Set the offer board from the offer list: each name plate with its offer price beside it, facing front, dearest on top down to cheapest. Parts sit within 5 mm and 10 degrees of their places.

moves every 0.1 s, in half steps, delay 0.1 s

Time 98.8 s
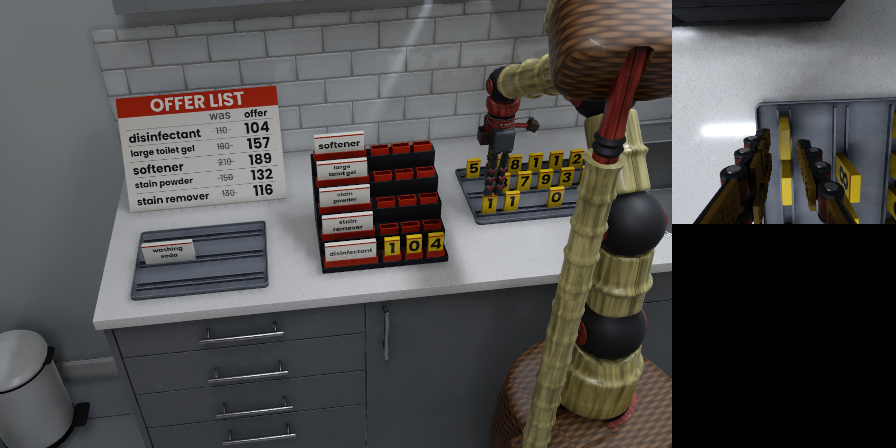C539 R590763602500600500488500599026e609647510

R502506500
R502516500500502500500
R504530500
R502536500
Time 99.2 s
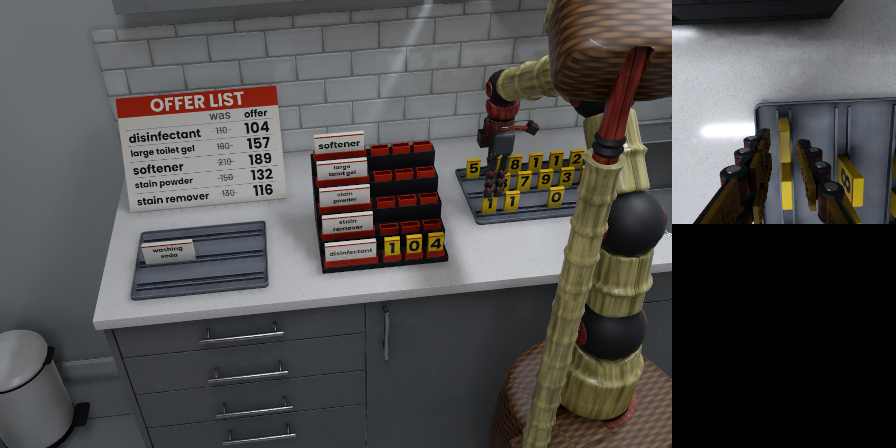C539 R591766602500600500489500599026e609648511

R502536500
R502530498
R502520498
R500512498
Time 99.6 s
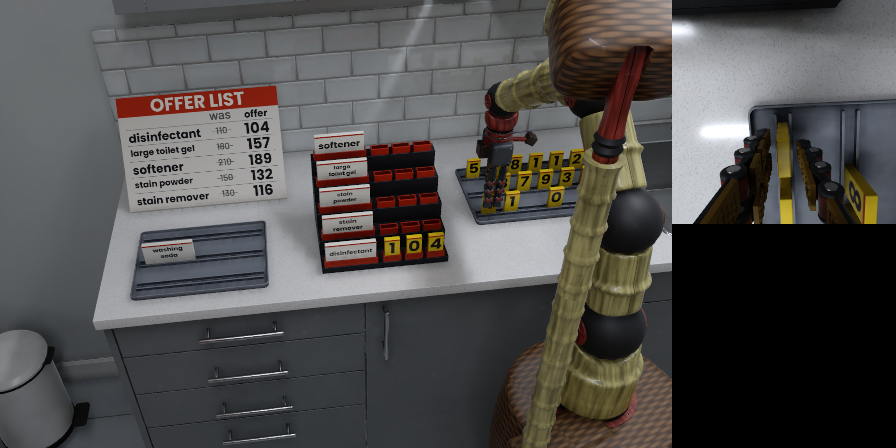C539 R591774603500600500489500599026e609650514

hold
hold
hold
R502496498500500500474
hold
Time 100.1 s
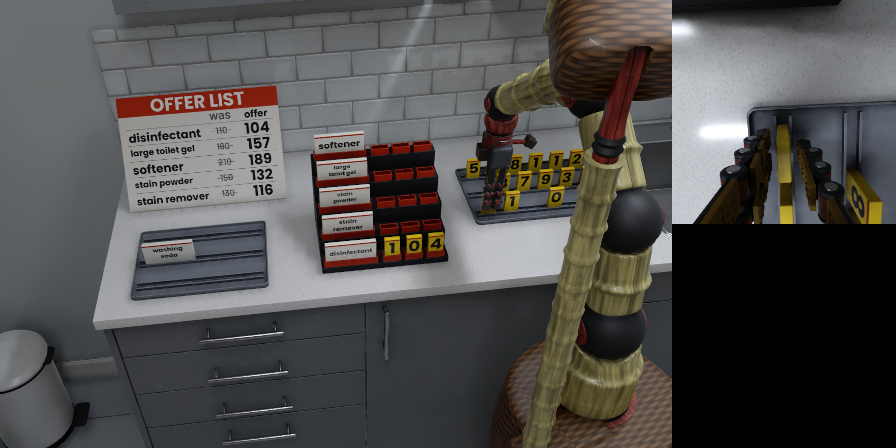C539 R591775603500600500489500599026e609651515

hold
hold
hold
hold
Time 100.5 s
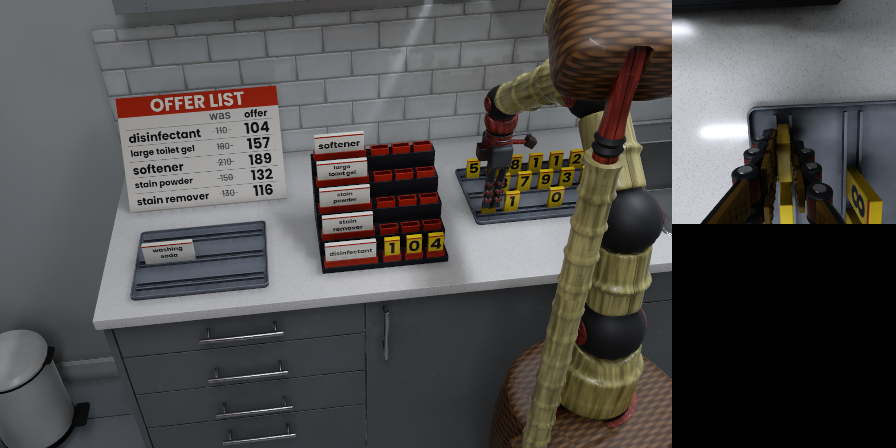C539 R591775603500600500489500599012e609651515

hold
hold
R500490498
R500480498
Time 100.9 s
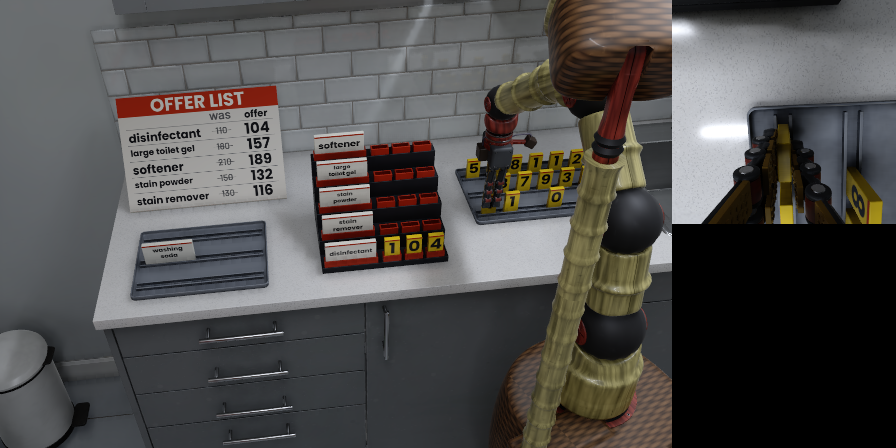C539 R591775603500600500489500599011e609651515

R500462496
R497440494
R482422484
R463412469
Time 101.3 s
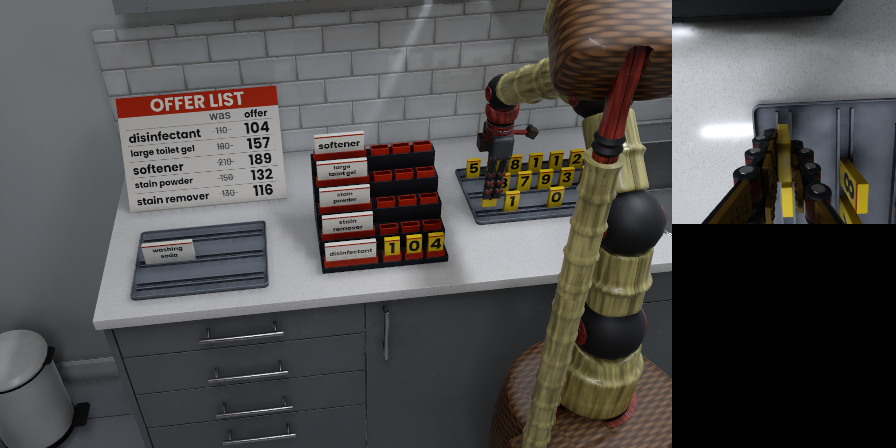C539 R590766602500600500489500599011e609648511

R446412457
R433416450
R425426447
R419438445
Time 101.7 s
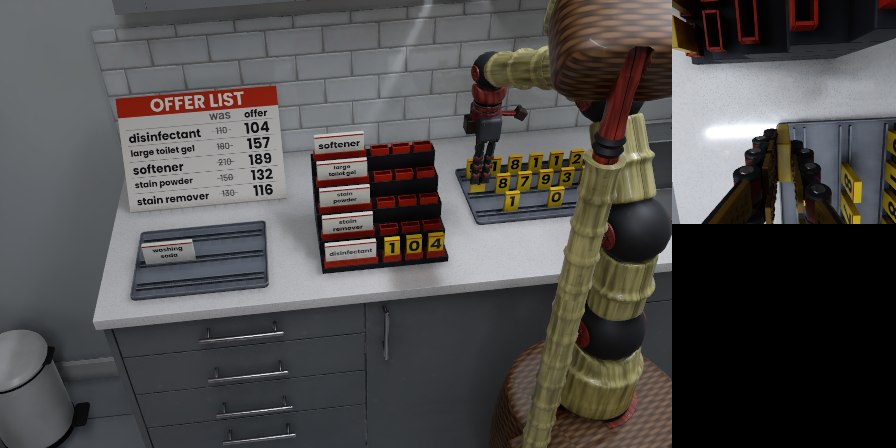C539 R578748593501600501489499599011e608643500

R414452444
R408464442
R402476443498498502500
R399486445
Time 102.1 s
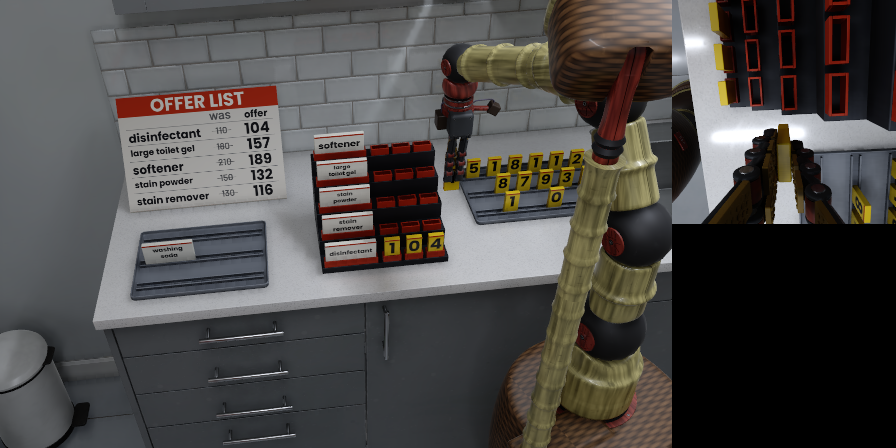C539 R559739582501600501489499599011e606641492

R397496449
R397506455
R404520465
R417532476
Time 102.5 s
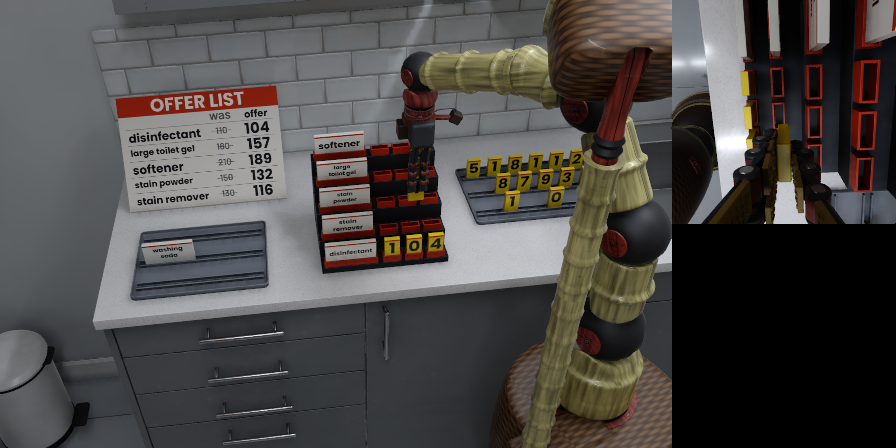C539 R537739572501600501488500599011e600641491

R438538484
R461540490
R479536494
R492526497
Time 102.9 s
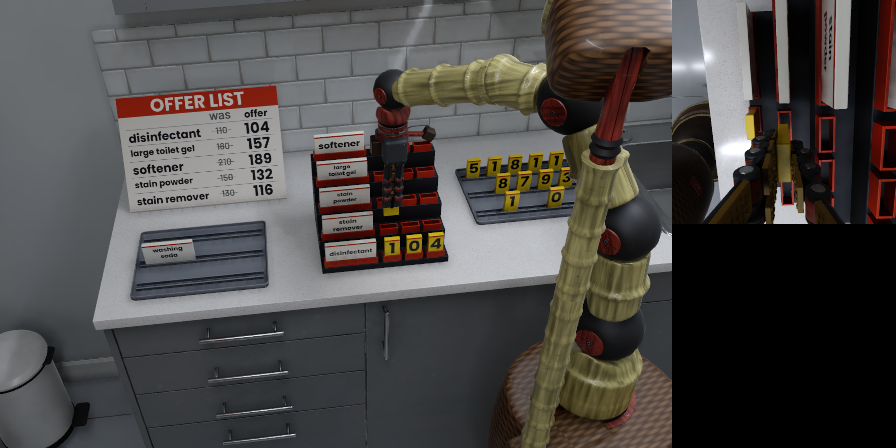C539 R525747569501600500488500599011e592644495

R498512500
hold
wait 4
R504498500
hold
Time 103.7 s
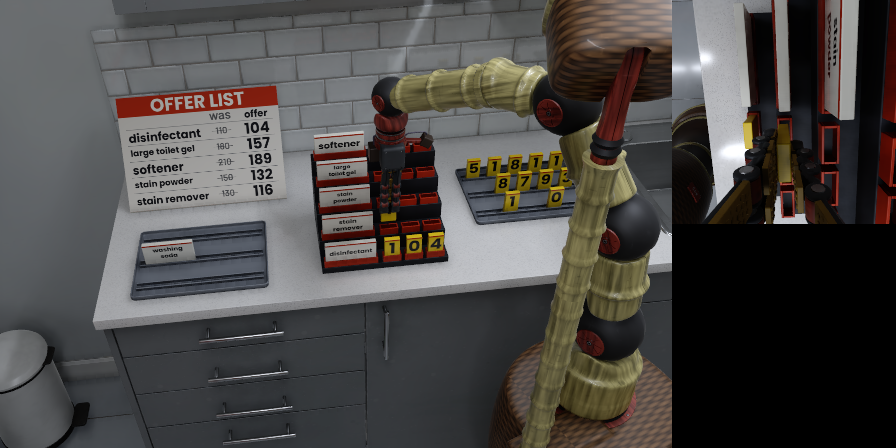C539 R524750569500600500488500599011e591645496

hold
hold
R504506500
R504518502
R504522502
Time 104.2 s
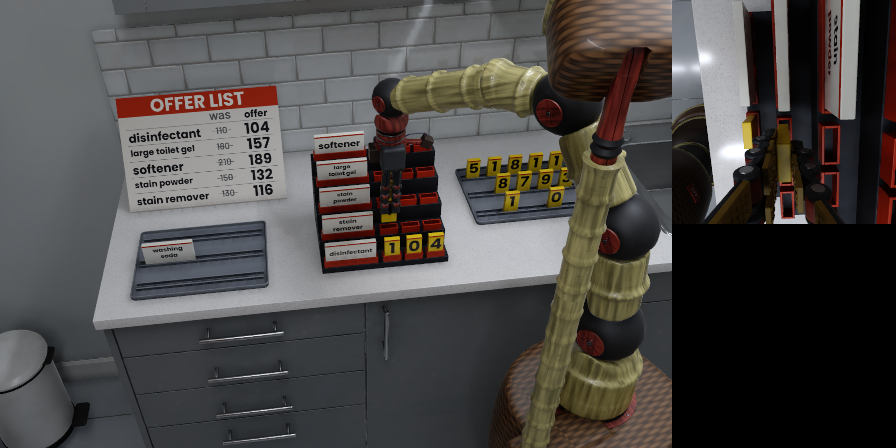C539 R524752570500600500488500599011e591645496

R504520500
R504518500
R504520500
R504518500
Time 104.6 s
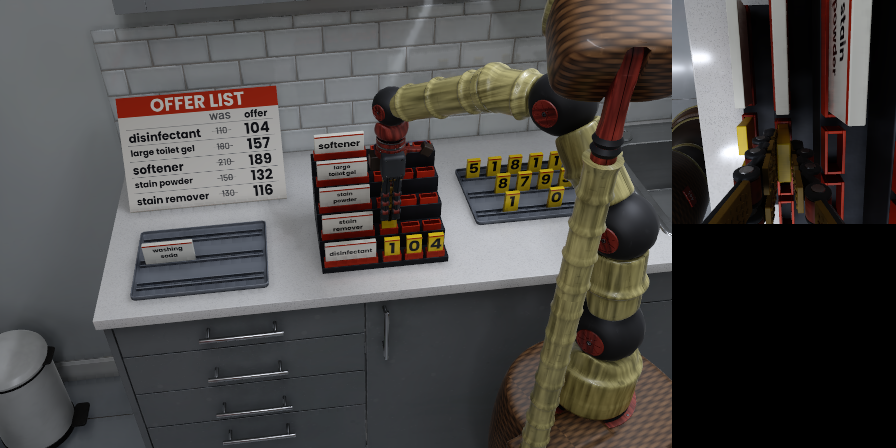C539 R524757570500600500488500599011e590646498

R504516498
hold
hold
R502498500
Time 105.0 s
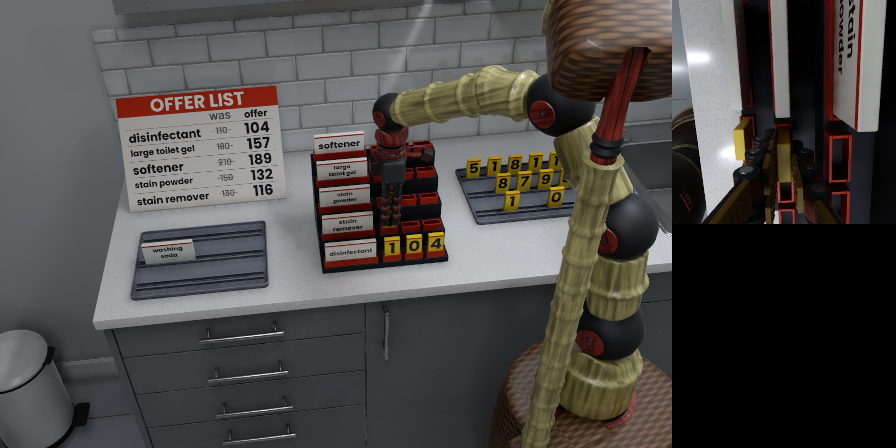C539 R525760570500600500488500599011e589647498

hold
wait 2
R502498498500502500515
hold
hold
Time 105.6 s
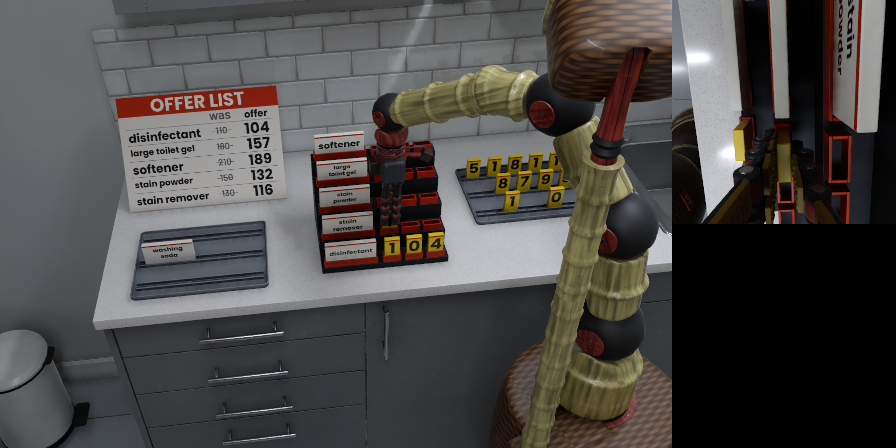C539 R524760570500600500489500599011e589647499

R504496500
R504496500
hold
hold
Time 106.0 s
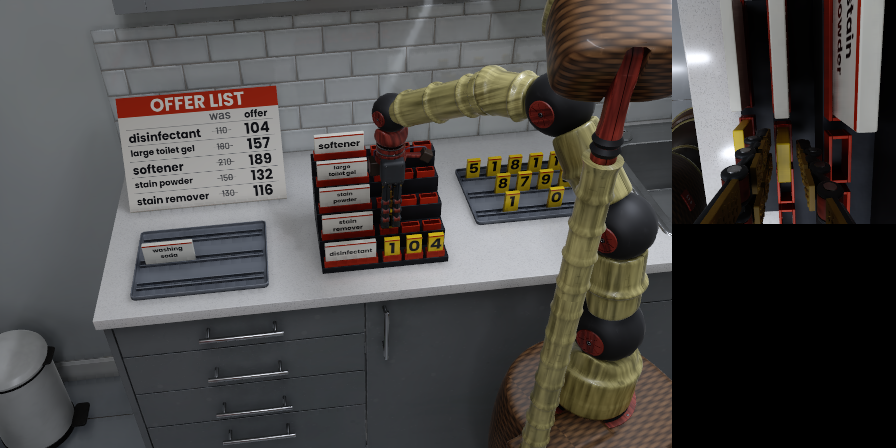C539 R524760570501600500489500599026e589647499

hold
R502490500
R502480500
R504462498
R506440497
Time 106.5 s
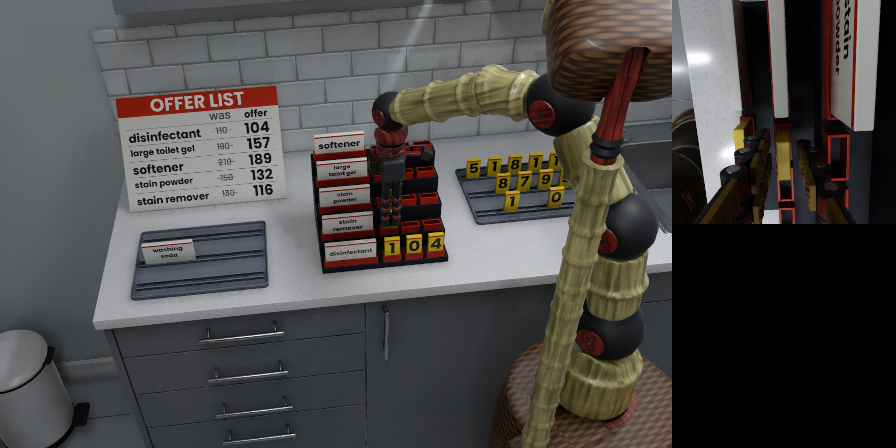C539 R524759570501600500489500599026e589647498

R522424502
R549418508
R578432515
R599456523
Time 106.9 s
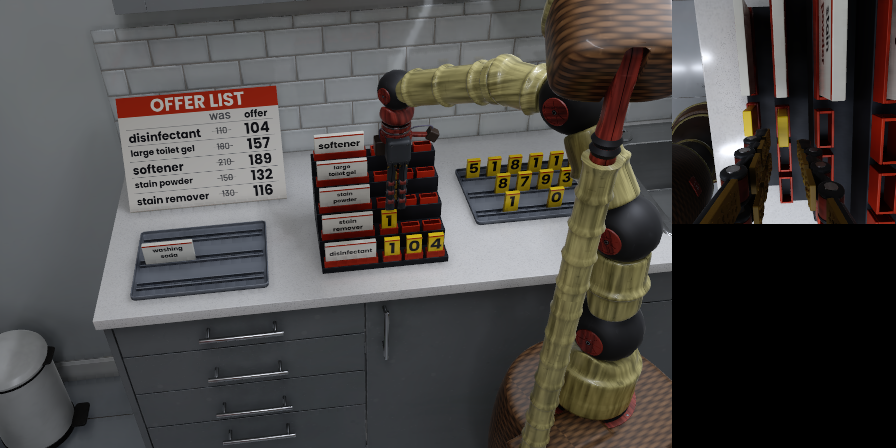C539 R529745571500600500489500599026e594643494

R607482532
R608500538
R608512542
R609516544502498498500
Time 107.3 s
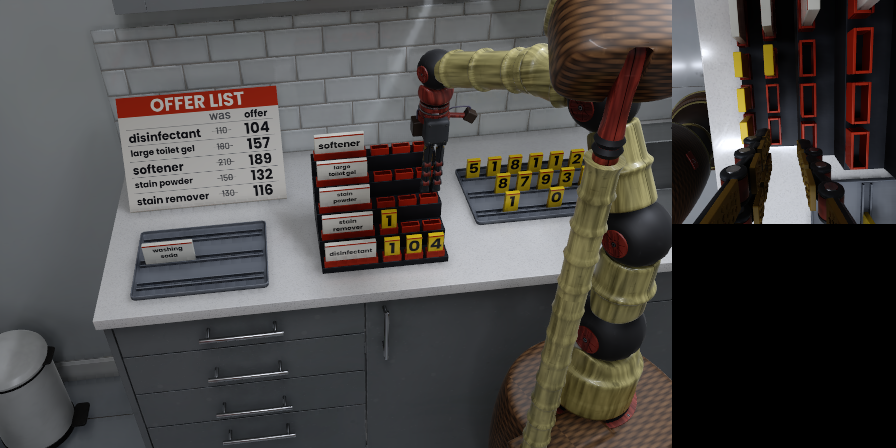C539 R550739577499600500489500599026e603641491

R607516546
R607516546
R605518551
R605522553
